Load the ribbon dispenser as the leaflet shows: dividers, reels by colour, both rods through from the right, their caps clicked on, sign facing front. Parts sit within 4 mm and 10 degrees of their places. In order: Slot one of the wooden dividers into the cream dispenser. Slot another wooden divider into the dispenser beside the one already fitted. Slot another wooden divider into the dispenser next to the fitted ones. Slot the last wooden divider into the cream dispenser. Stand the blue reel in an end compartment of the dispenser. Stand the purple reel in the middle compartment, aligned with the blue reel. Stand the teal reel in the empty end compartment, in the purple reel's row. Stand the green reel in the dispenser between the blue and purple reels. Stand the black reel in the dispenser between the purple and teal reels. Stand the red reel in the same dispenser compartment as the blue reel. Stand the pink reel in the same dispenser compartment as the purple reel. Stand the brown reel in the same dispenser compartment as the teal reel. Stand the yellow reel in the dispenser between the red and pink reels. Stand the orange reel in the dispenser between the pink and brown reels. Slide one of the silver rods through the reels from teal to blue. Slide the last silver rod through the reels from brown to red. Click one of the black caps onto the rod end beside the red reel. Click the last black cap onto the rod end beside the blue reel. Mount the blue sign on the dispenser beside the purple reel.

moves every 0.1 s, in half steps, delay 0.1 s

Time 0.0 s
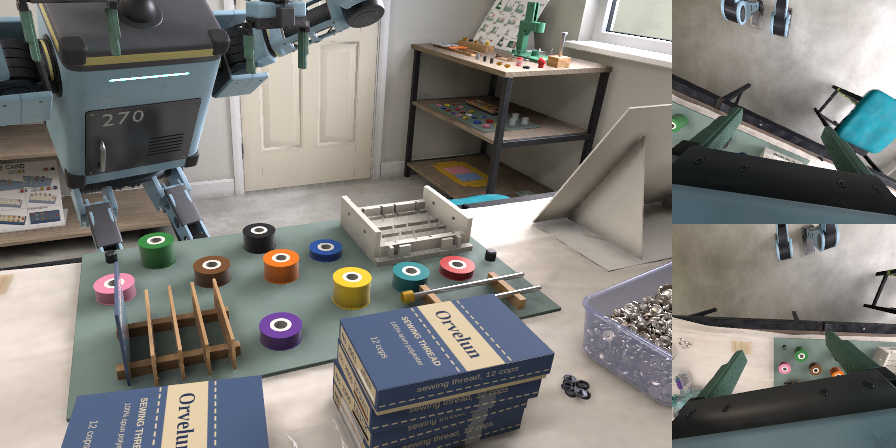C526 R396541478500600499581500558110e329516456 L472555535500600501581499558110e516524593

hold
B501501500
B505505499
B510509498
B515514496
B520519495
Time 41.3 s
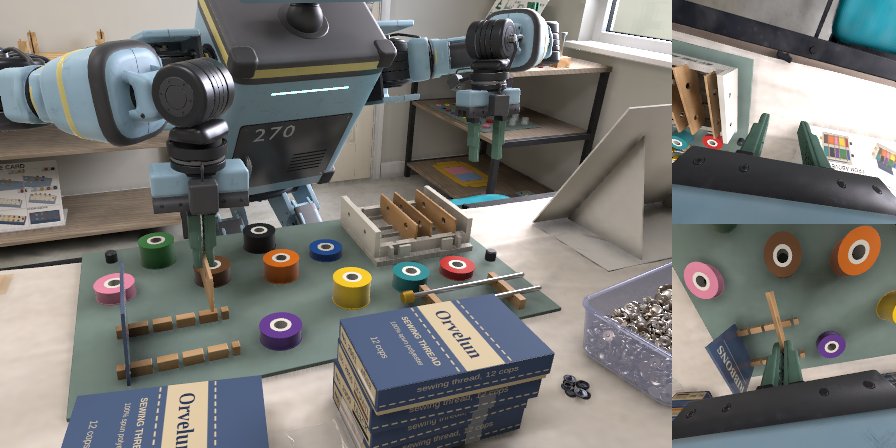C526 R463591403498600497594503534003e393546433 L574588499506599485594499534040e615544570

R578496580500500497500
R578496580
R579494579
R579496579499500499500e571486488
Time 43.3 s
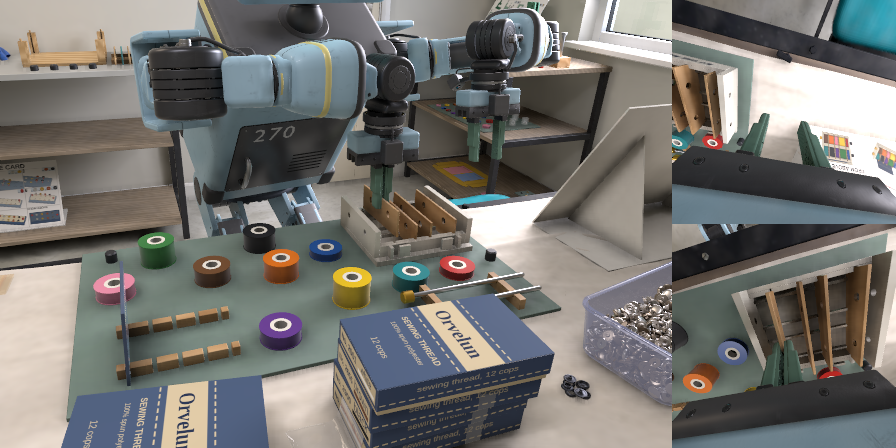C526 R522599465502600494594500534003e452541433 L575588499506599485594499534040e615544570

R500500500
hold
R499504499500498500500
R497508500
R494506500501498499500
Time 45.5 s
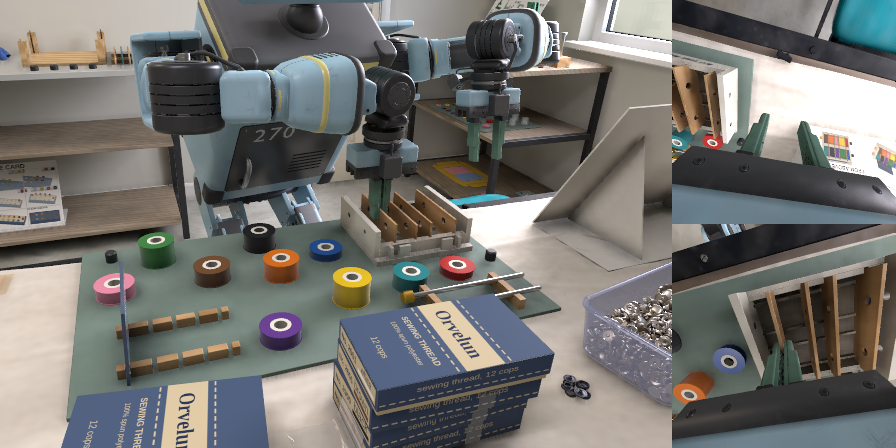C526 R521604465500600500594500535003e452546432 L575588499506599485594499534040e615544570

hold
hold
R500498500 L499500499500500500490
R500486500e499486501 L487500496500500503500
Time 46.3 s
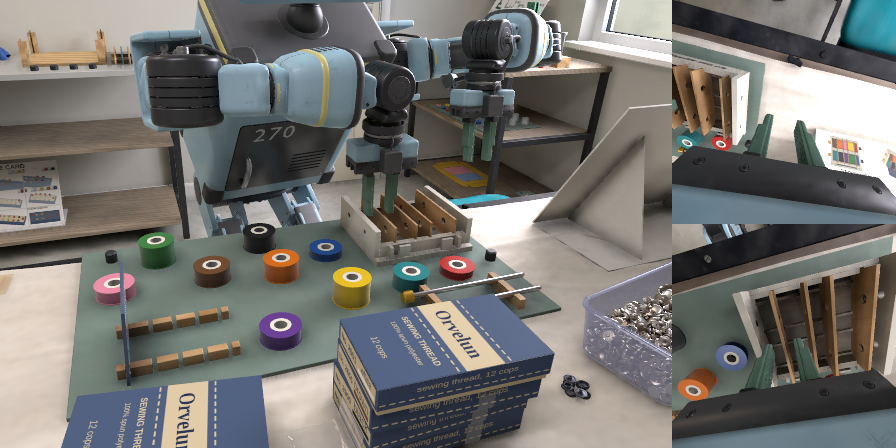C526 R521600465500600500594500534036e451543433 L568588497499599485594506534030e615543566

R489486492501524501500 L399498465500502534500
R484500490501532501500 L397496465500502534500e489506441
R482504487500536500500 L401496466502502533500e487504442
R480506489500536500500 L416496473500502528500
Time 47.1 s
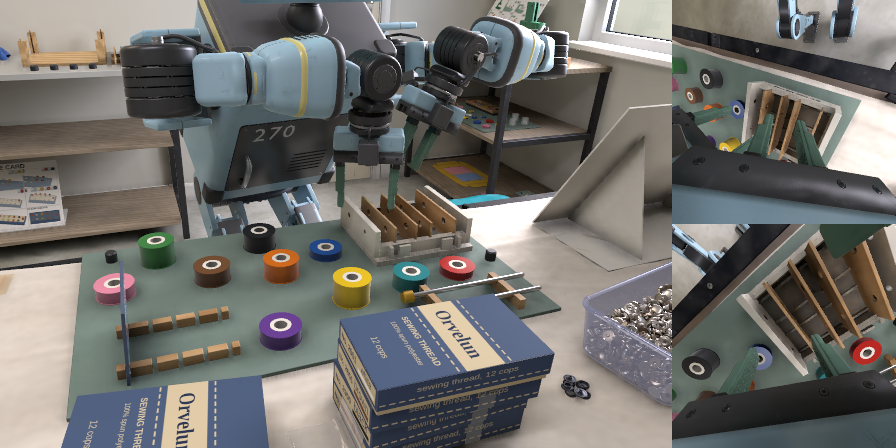C526 R515597461501600500599499490074e443540431 L534587485461591486585541532030e611546545

R480504489500538500500e477490497 L499500499
R482504487500536500500
R482506487500536500500
R482506487500538500500
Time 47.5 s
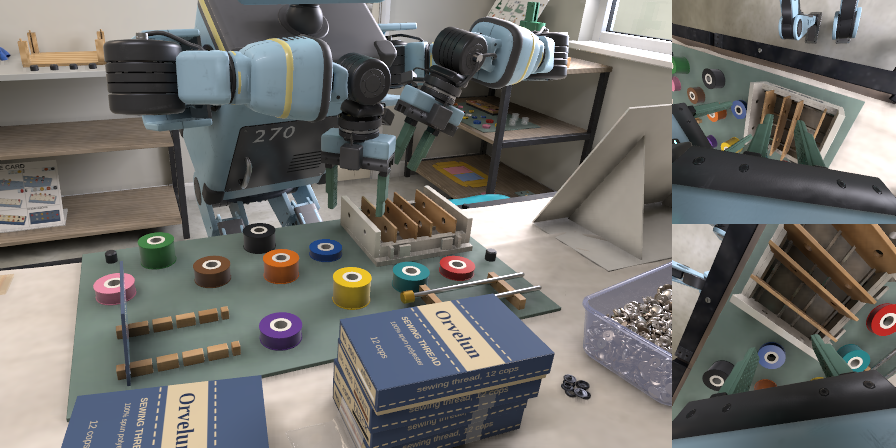C526 R510598458501600500591499459074e437539429 L533587484461591486585542532030e611546544

R480506489500538500500
R480506489500538500500
R482506487500538500500
R482504487500538500500
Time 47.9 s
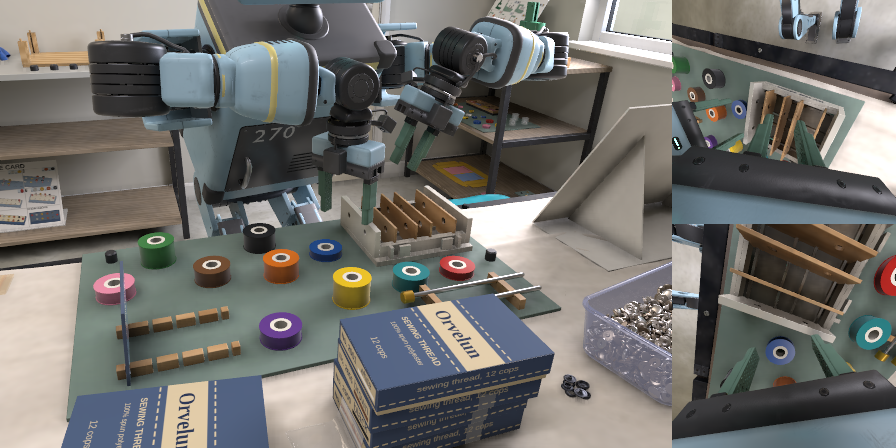C526 R506599455501600500576499435074e433540429 L533587484461591486585542532030e611546544

R480504489500536500500
R480506489500536500500e480494500
R482506487500538500500
R483504489500536500500
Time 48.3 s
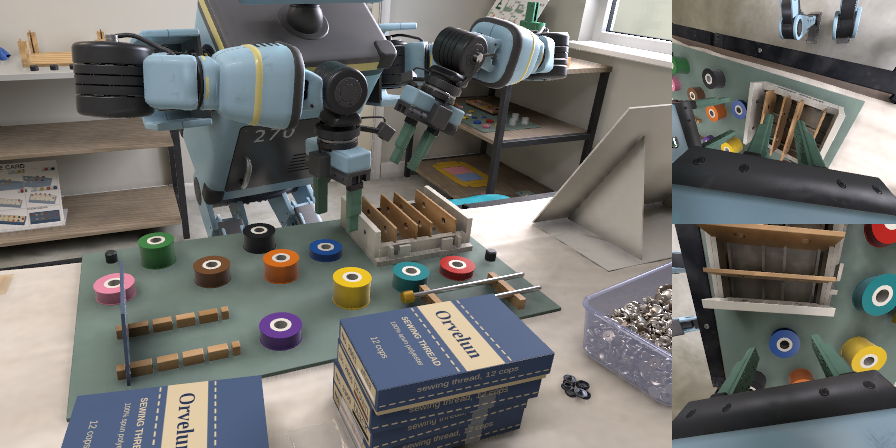C526 R502600453501600500558499418074e429539428 L533587484461591486585542532030e611546544

R484504490501530501500
R490504493500522500500
R493502496500514500500
hold
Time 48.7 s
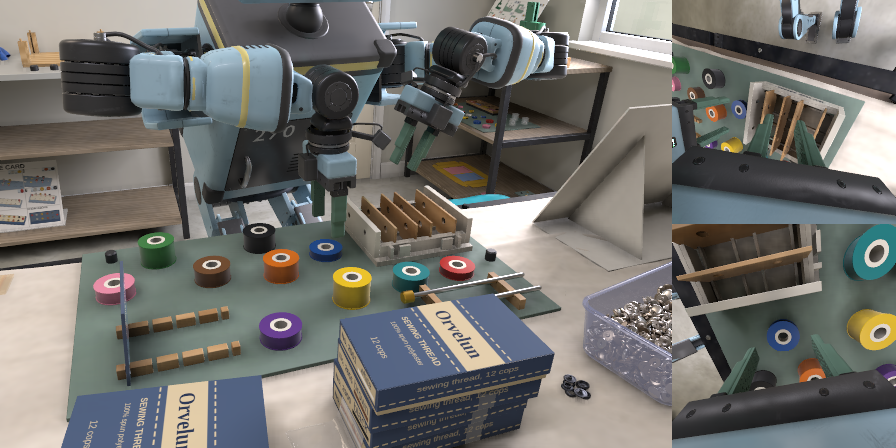C526 R499601451501600500536499407074e425540428 L533587484461591486585542532030e611546544

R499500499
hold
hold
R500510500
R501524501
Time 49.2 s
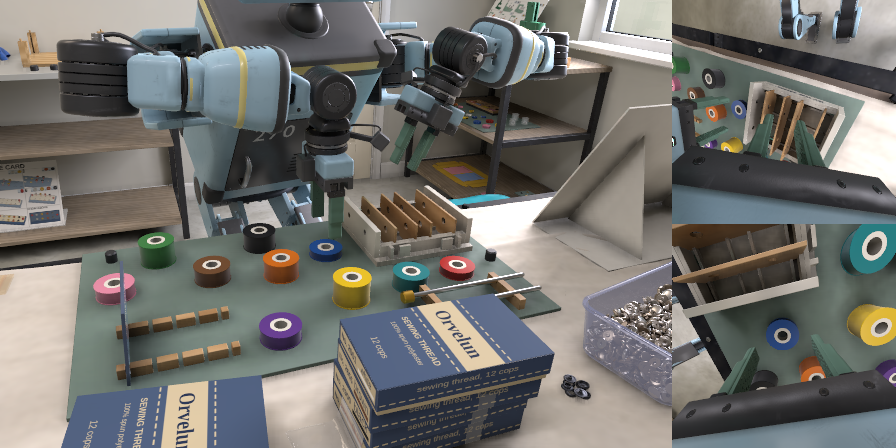C526 R499602450501600500535500406074e425540428 L533587484461591486585542532030e611546544

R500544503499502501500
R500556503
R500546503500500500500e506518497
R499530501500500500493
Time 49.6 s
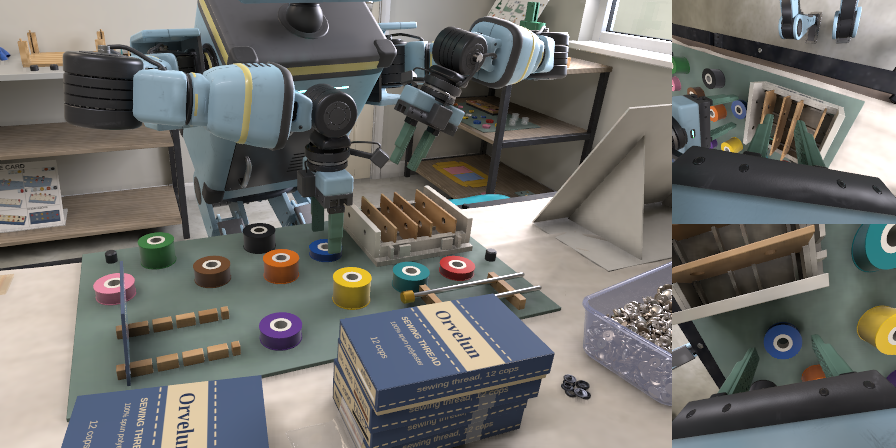C526 R499611451500600500534500406074e426545427 L533587484461591486585541532030e611546544

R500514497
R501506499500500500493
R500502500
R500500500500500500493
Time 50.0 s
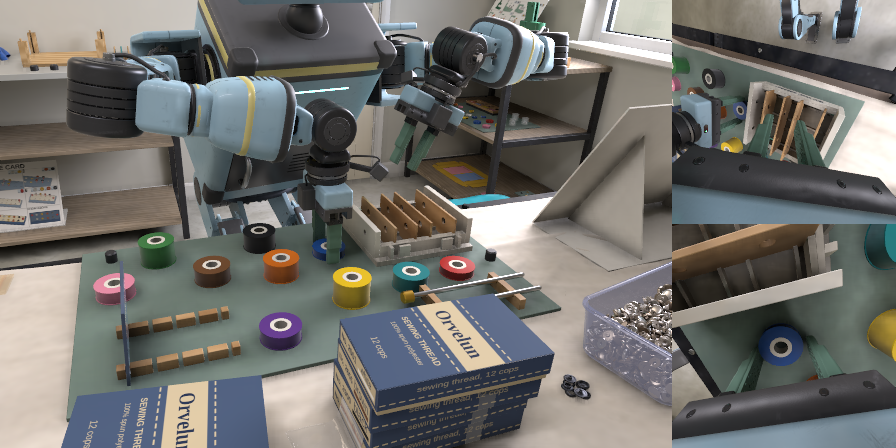C526 R499614451500600500534500406060e427545427 L533587484461591486585541532030e611546544

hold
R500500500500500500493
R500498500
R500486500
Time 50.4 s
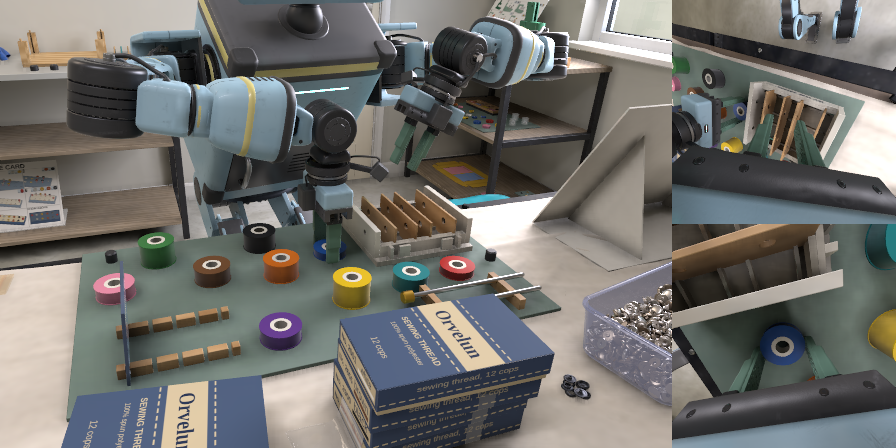C526 R499614451500600500534500406055e427545427 L533587484461591486585542532030e611546544

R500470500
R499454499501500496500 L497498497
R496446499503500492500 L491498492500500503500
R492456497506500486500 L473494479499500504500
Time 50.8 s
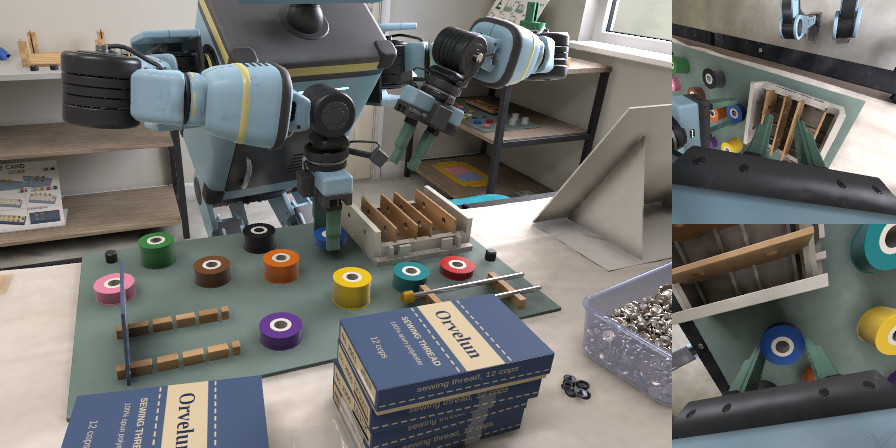C526 R498605451503600501534499406055e423542428 L532587484460591486585542532030e610546543

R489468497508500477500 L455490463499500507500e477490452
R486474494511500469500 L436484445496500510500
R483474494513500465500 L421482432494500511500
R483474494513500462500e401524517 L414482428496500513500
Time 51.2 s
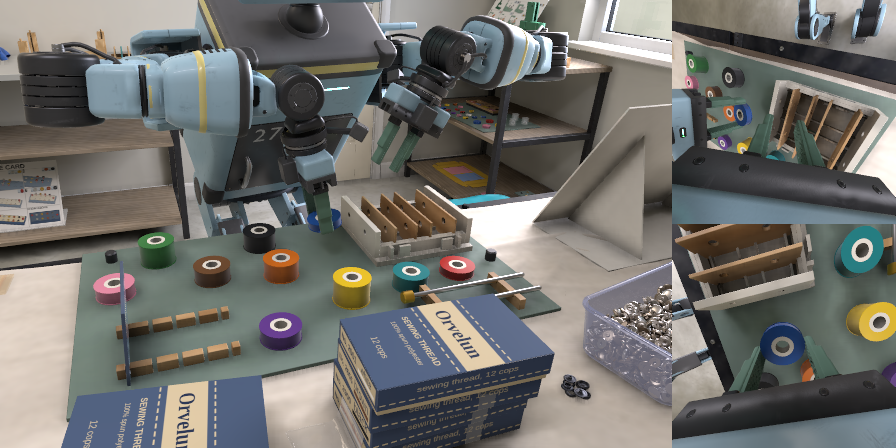C526 R496598450524597508534499406055e407545429 L519584473455588484582548531030e604545530

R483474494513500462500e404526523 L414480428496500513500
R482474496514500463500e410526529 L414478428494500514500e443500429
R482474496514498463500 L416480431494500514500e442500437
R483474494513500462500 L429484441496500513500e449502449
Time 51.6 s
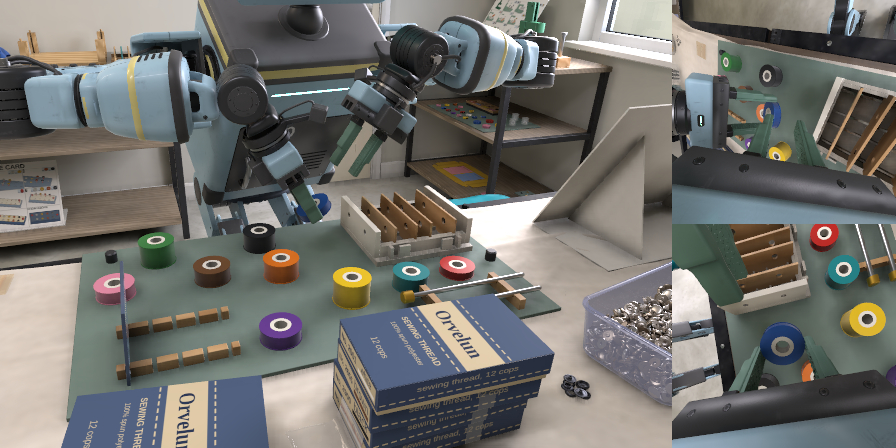C526 R492593449550585518535499406055e388550435 L501580457446582481577557529030e591545514

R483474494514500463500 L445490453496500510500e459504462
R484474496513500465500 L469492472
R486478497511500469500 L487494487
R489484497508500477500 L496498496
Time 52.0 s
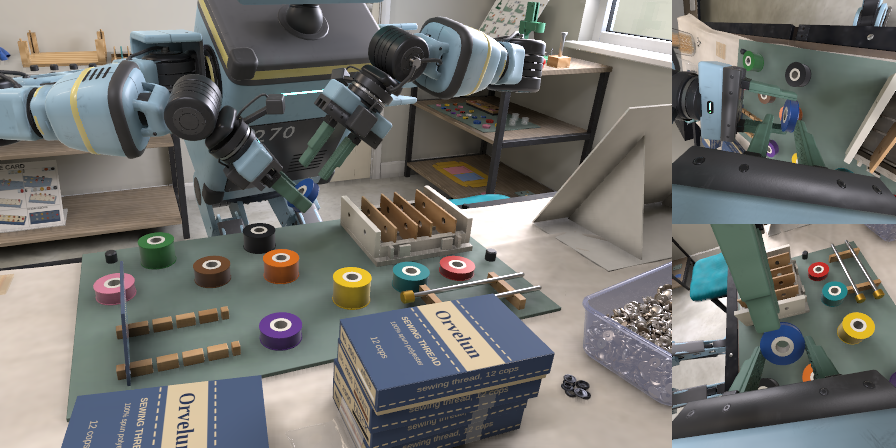C526 R489588448568569524534499406055e376554441 L493578450443580480575561528030e585545508

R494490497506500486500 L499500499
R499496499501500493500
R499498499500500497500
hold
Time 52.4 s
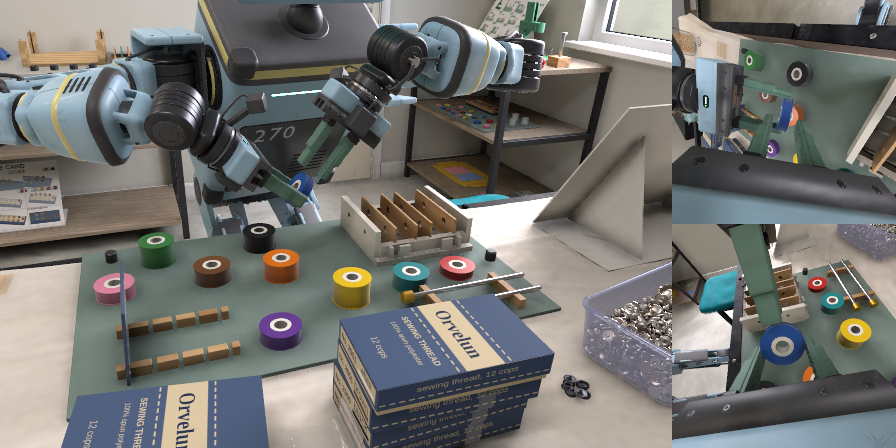C526 R488586447574561526534499406055e371557445 L493578450443579480575561528030e585545508

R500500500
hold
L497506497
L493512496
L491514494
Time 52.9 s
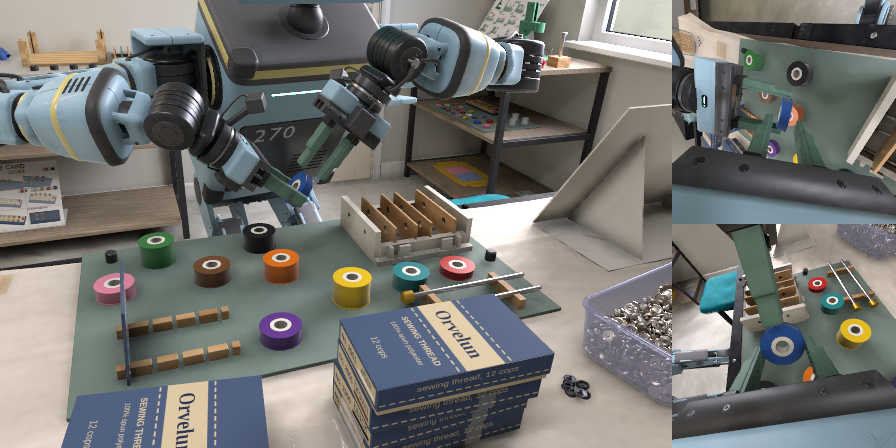C526 R488586447574561526534499406055e371557445 L492579449443579480575561527030e584546507

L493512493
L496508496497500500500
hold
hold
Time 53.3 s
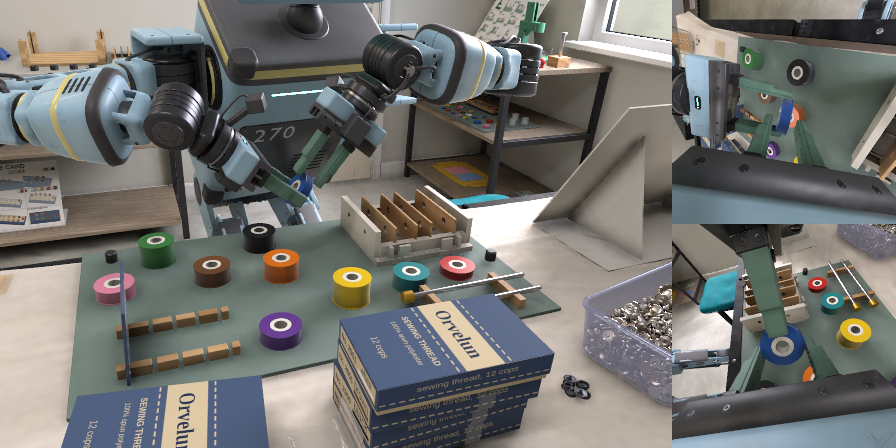C526 R488586447574561526534499406055e371557445 L491581448443579479575561527030e583547506

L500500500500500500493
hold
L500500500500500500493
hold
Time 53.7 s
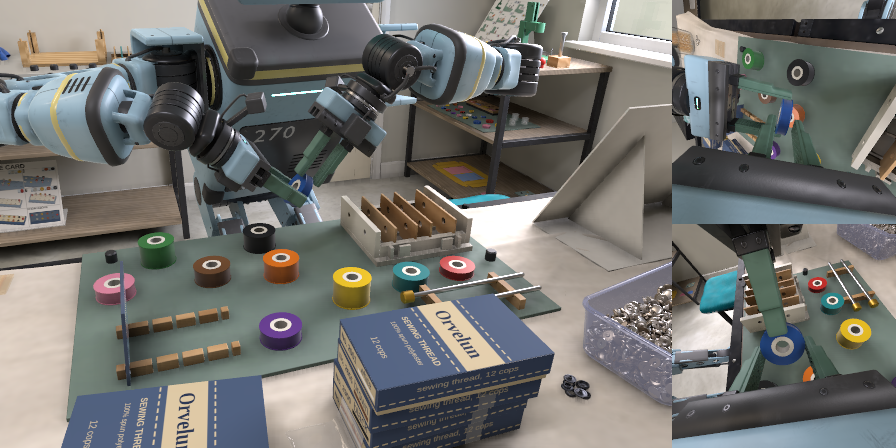C526 R488586447574561526534499406055e371557445 L491581448443579479575561527017e583547506

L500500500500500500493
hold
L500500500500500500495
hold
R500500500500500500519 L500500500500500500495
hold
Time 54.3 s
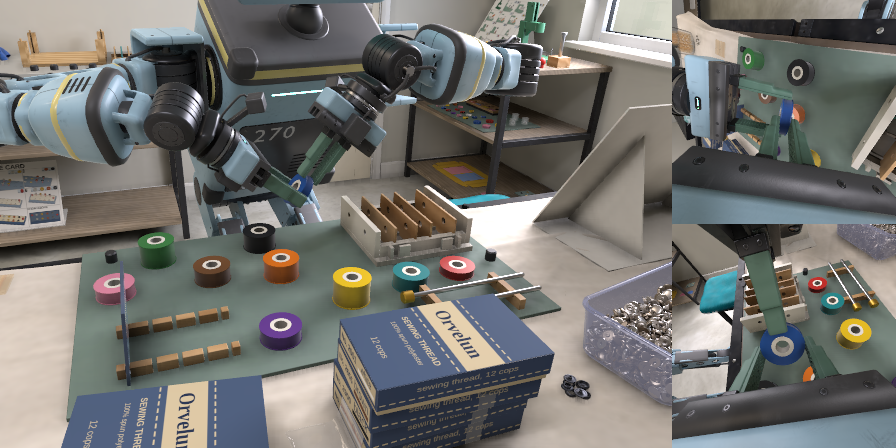C526 R488586447574561526534499406055e371557445 L491581448443579479575561527013e583547506

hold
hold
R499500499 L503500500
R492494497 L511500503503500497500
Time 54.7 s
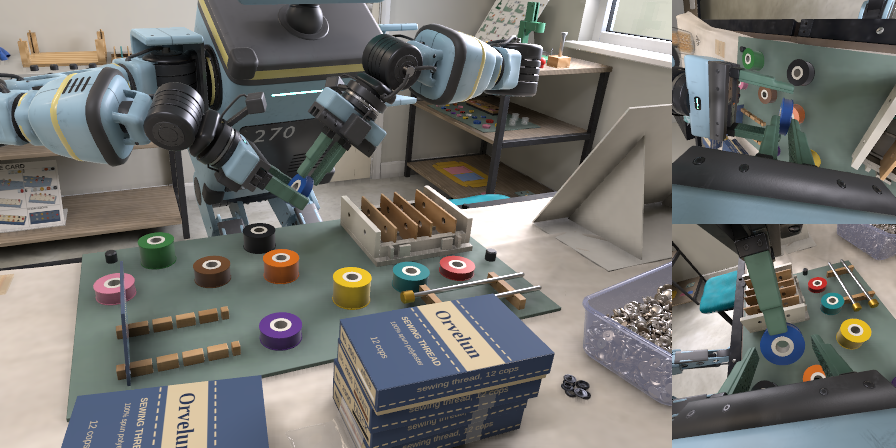C526 R488586447574561526534499406074e371557445 L491581448443579479575561527013e583547506

R484488493 L525502508504500493500
R486492483499500507500 L552502515506500486500
R493502470496500513500 L576506522507500479500e528476528
R497512452493500521500 L592506527510500473500e530468532
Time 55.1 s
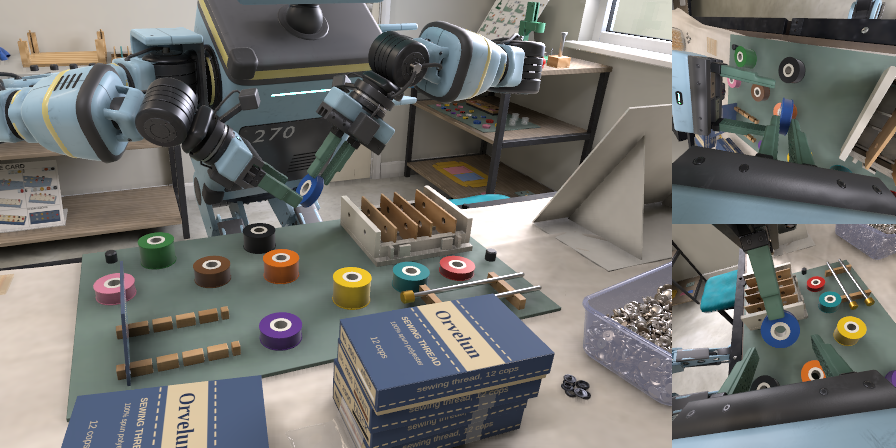C526 R485585445572564526534499406074e370556445 L499581451449584481579554529013e588544510

R498520439490500530500 L598508529510500470500e530472532
R498524431489500534500 L602508531511500469500
R500526426487500535500 L605508531513500470500
R498526425487500535500 L605508531513500470500e524476535
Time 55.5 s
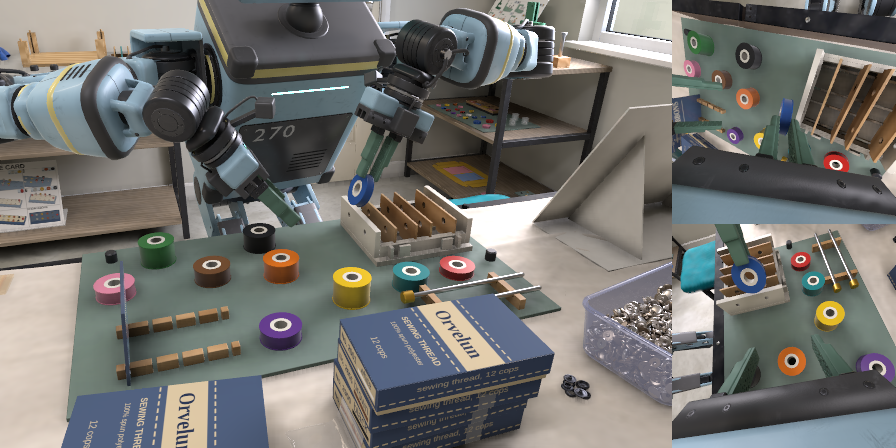C526 R485589431557580521535500406074e381553438 L521583457468594488588534532013e594539518

R498526425487500535500e564478467 L605508531511500469500e521472535
R500526426486500537500 L602506531511500469500
R500524426486500537500 L598508529511500472500
R498526425487502535500 L579508522510500476500
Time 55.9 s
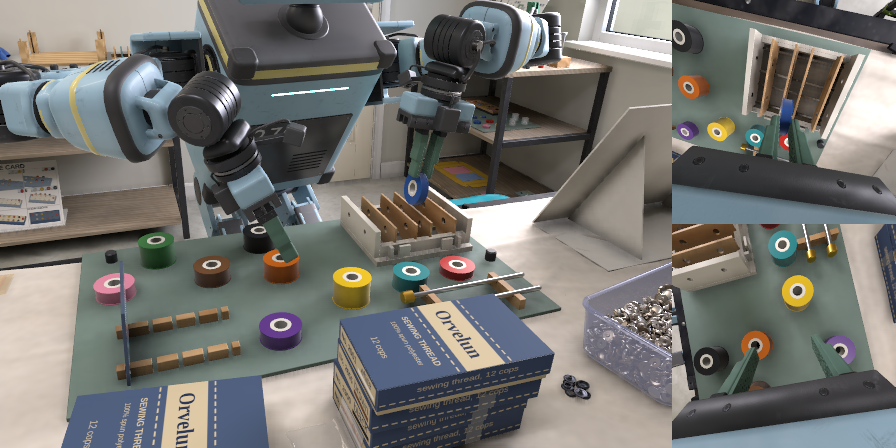C526 R485594415533593512535500406074e395549431 L543584464489599496593511534013e599535526

R498526425487502535500 L558508515507500482500
R498524431487500533500 L533514510503500489500
R500520441487500530500 L514520506
R500514458490500521500 L504516501
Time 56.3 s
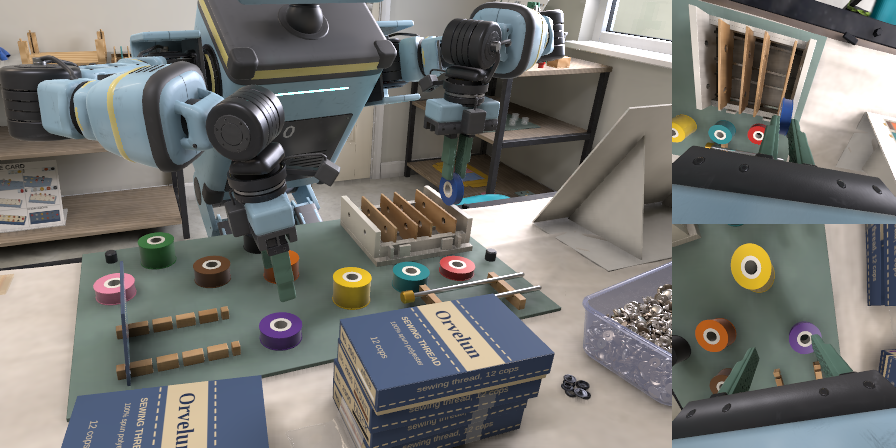C526 R485599399509599504534500406074e411547428 L554587468501600500594499534013e601536528

R500510472493500513500
R499504487497500506500
R500502497
hold
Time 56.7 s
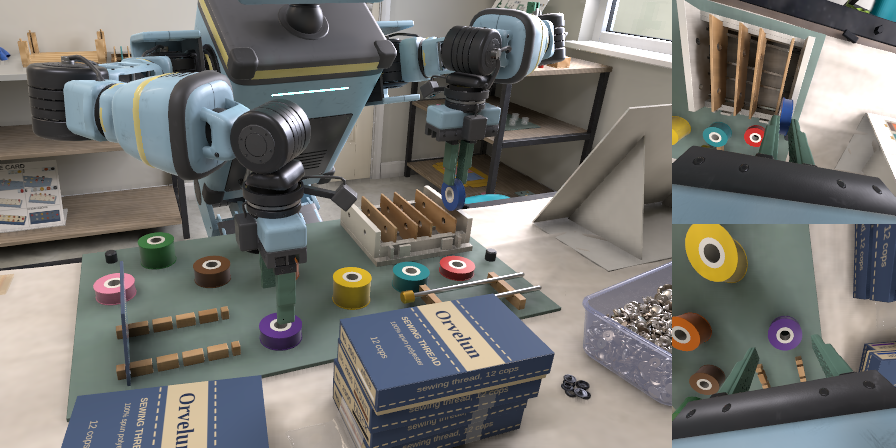C526 R485601394501600500534500406074e415547427 L554588468501600500594499534013e601536528

hold
R504512499 L497502500
R506524497 L499506501
R506534497 L500518500e500500500
R504538499 L500528500
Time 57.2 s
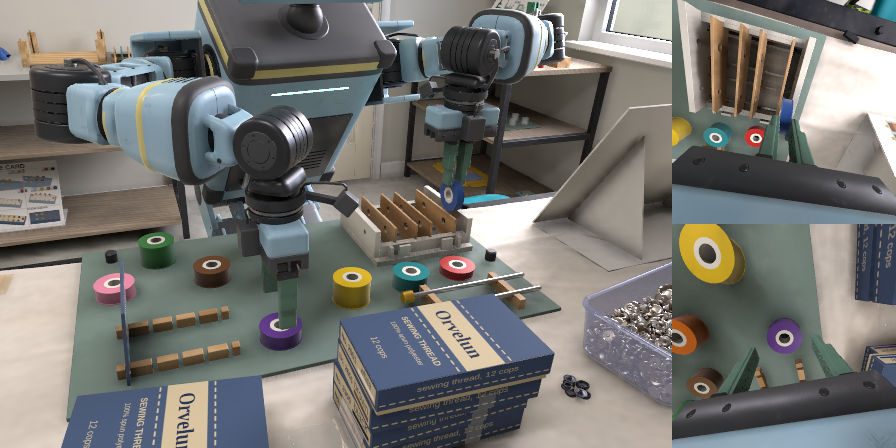C526 R485604394501600500534500406074e416549427 L554589468501600500594499534013e601536528

R503542500 L500538500
R500540500 L501548501
R500526500 L500540500
R500508500500500500493 L500526500500500500510
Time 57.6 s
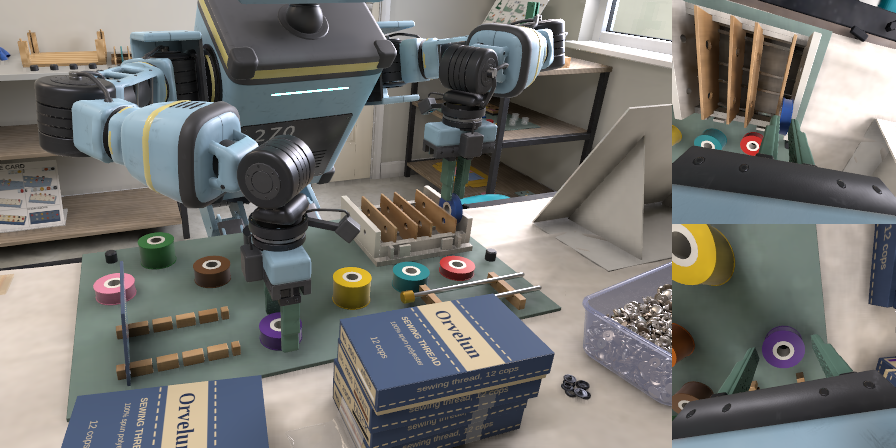C526 R486613394501600500534500406074e416552427 L554598468500600501594499534013e602541528

R500502500 L500514500500500500506
R500502500500500500493 L500506500
R500502500500500500493
hold
